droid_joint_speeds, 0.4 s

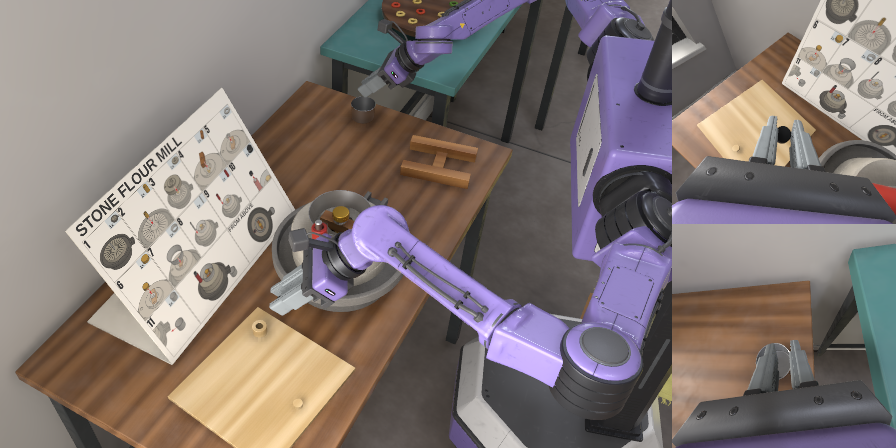R joints 111 73 55 117 32 57 56, 576 -334 73, 69 -5 -73, -12 -99 -4, 20. L joints 121 78 61 115 38 71 40, 584 383 172, 69 16 -71, 22 -98 0, 21. Torso joints 622. Camera 358 1040 1065, 14 -67 -72, -98 -21 0

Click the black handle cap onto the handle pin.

[0.00, 0.00, 0.00, 0.00, 0.00, 0.00, 0.00, 0.79, 0.18, -0.27, 0.15, 0.19, 0.23, 0.19, -0.03, 1.00, 0.000]
